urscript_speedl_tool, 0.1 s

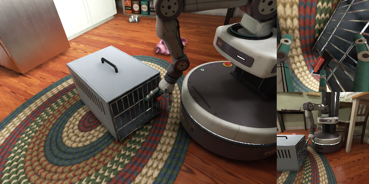R 58 571 597, -38 92 1, -65 -28 71, 119, tips 0 -69 123, 59 34 123, -55 31 125. Camera 775, -5 65 76, 100 8 0

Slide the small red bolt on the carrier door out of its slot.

speedl(in_tool([0.055, 0.002, 0.041, 0.01, 0.07, -0.02]), a=5)
rq_move(0)
set_thumb([0.000, 0.000, 0.000])
set_index([0.000, 0.000, 0.000])
set_middle([0.000, 0.000, 0.000])
